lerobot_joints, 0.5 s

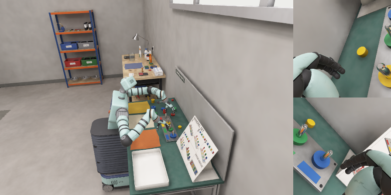R joints 7 83 40 128 113 -106 68, 439 -391 132, 0 0 -100, 100 0 0, 74, tips 12 -4 105, 18 82 106, 3 83 105. L joints 104 28 -59 88 90 -93 74, 569 -99 113, 0 0 -100, -82 57 0, 61, tips 13 -3 105, 18 -76 105, 3 -76 105. Torso joints 124. Base. Camera 188 -1733 1131, 8 89 -45, 99 -12 -4
{"right_j1.pos": 6.6, "right_j2.pos": 82.9, "right_j3.pos": 39.7, "right_j4.pos": 128.1, "right_j5.pos": 113.4, "right_j6.pos": -105.9, "right_j7.pos": 68.4, "right_grip.pos": 92, "right_thumb_x.pos": 12.2, "right_thumb_y.pos": -4.3, "right_thumb_z.pos": 104.5, "right_index_x.pos": 17.8, "right_index_y.pos": 82.4, "right_index_z.pos": 105.8, "right_middle_x.pos": 3.1, "right_middle_y.pos": 82.8, "right_middle_z.pos": 105.4, "left_j1.pos": 103.9, "left_j2.pos": 28.3, "left_j3.pos": -59.0, "left_j4.pos": 88.5, "left_j5.pos": 90.2, "left_j6.pos": -93.3, "left_j7.pos": 74.2, "left_grip.pos": 75, "left_thumb_x.pos": 12.9, "left_thumb_y.pos": -2.5, "left_thumb_z.pos": 104.5, "left_index_x.pos": 17.8, "left_index_y.pos": -75.7, "left_index_z.pos": 105.4, "left_middle_x.pos": 3.5, "left_middle_y.pos": -75.9, "left_middle_z.pos": 105.2, "t1.pos": 123.5, "forward.pos": 0.0, "left.pos": 0.0, "turn_left.pos": 0.0}

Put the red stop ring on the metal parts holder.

{"right_j1.pos": 6.5, "right_j2.pos": 82.9, "right_j3.pos": 39.8, "right_j4.pos": 128.1, "right_j5.pos": 113.4, "right_j6.pos": -106.0, "right_j7.pos": 68.4, "right_grip.pos": 92, "right_thumb_x.pos": 12.2, "right_thumb_y.pos": -4.0, "right_thumb_z.pos": 104.5, "right_index_x.pos": 17.8, "right_index_y.pos": 81.6, "right_index_z.pos": 105.8, "right_middle_x.pos": 3.2, "right_middle_y.pos": 82.3, "right_middle_z.pos": 105.3, "left_j1.pos": 98.5, "left_j2.pos": 38.7, "left_j3.pos": -57.7, "left_j4.pos": 90.2, "left_j5.pos": 88.7, "left_j6.pos": -92.1, "left_j7.pos": 73.3, "left_grip.pos": 76, "left_thumb_x.pos": 12.9, "left_thumb_y.pos": -1.9, "left_thumb_z.pos": 104.5, "left_index_x.pos": 18.2, "left_index_y.pos": -76.0, "left_index_z.pos": 105.4, "left_middle_x.pos": 3.6, "left_middle_y.pos": -75.8, "left_middle_z.pos": 105.2, "t1.pos": 123.5, "forward.pos": 0.1, "left.pos": -0.1, "turn_left.pos": 0.0}
